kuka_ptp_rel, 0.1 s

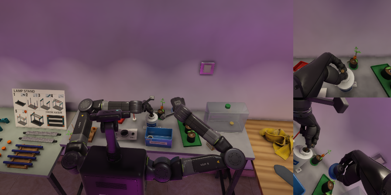R joints 150 80 -103 133 -105 68 -142, 445 -285 235, 46 -8 -89, 86 29 42, 26, tips 16 25 124, 22 68 126, 4 65 125, -12 60 121, -28 62 109. L joints 111 6 -78 103 59 -94 124, 485 -128 163, 17 -47 -87, -94 -35 0, 3, tips 15 -37 124, 24 -52 125, 7 -58 125, -10 -40 62, -21 -40 55. Torso joints 185. Base. Camera -469 -251 1089, 76 12 -64, 11 -99 -5

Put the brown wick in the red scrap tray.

R: PTP_REL {A1 0.14, A2 -0.03, A3 0.11, A4 -0.08, A5 0.18, A6 0.10, A7 -0.08}
R: GRIP(11.1)
L: PTP_REL {A1 2.24, A2 -0.32, A3 0.77, A4 -1.59, A5 2.08, A6 -0.18, A7 -0.96}
L: GRIP(0.0)
L: SET_ring({ring_x 0.0, ring_y 0.0, ring_z -1.0})
L: SET_little({little_x -0.4, little_y 0.2, little_z -1.4})
SET_torso({t1 -0.8})
